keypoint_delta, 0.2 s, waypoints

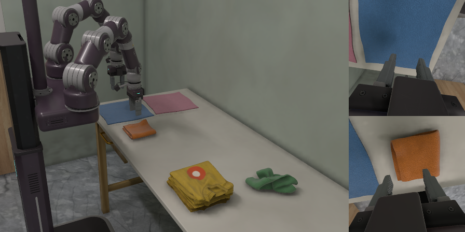R -176 758 1691, 3 100 -3, 48 -4 -88, 64. L -298 718 1921, -1 100 0, -88 -1 -48, 44. Base. Camera 1648, 1 42 91, 100 -3 0

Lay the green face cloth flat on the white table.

R515486481494498504495502505 L500500500500500500500500500 B500500500
